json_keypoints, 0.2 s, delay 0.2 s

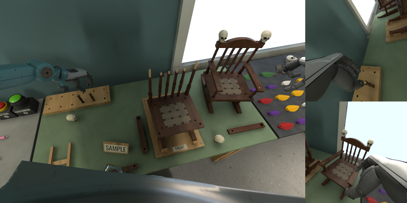R 525 -443 1048, -8 42 -91, 98 18 -1, 39, tips 15 9 124, 15 84 125, 6 44 75. L 512 386 908, 0 0 -100, -92 39 0, 22, tips 15 -28 125, 24 -66 126, 6 -65 125. Base. Camera 106 8 1459, 55 6 -84, 11 -99 0
{"right": {"points": [535.1, -493.5, 1156.5, 495.8, -448.9, 1048.2, 554.2, -438.1, 1047.7], "thumb": [15.1, 9.5, 124.3], "index": [15.3, 83.9, 125.4], "middle": [6.2, 43.7, 74.7]}, "left": {"points": [512.7, 386.1, 1027.7, 492.9, 394.1, 907.7, 531.9, 377.6, 907.7], "thumb": [14.6, -28.2, 124.6], "index": [23.9, -65.7, 125.5], "middle": [6.4, -65.4, 125.1]}, "base": [0.0, 0.0, 0.000]}

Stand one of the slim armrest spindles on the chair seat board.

{"right": {"points": [535.0, -493.7, 1156.5, 495.7, -449.1, 1048.1, 554.2, -438.2, 1047.6], "thumb": [15.1, 9.3, 124.3], "index": [15.2, 83.1, 125.5], "middle": [6.2, 43.8, 74.8]}, "left": {"points": [513.5, 394.8, 1007.8, 494.2, 403.4, 887.8, 532.9, 385.6, 887.9], "thumb": [14.8, -28.8, 124.6], "index": [23.8, -65.8, 125.5]}, "base": [-0.1, 0.2, 0.000]}
